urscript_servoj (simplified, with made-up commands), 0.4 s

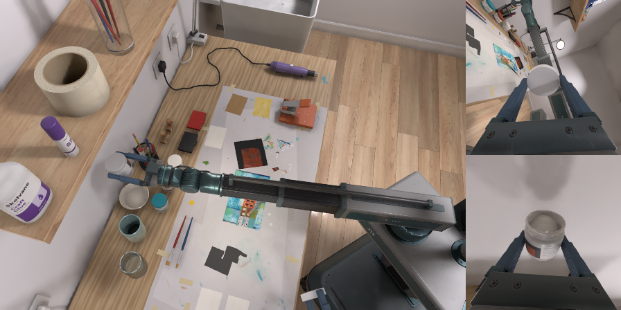R joints 38 165 159 0 10 0, 805 -761 290, 77 -61 18, 62 79 0, 66. L joints -9 59 43 90 -96 165, 487 -140 248, -26 -97 0, -25 7 97, 66. Torso joints 519. Camera 741 -158 1252, -25 -41 -88, -87 50 1
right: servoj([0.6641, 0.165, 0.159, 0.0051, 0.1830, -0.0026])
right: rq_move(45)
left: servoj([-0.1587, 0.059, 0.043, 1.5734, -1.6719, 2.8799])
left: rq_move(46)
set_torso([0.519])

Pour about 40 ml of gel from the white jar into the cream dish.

right: servoj([0.6636, 0.166, 0.159, 0.0030, 0.2671, -0.0055])
right: rq_move(76)
left: rq_move(78)
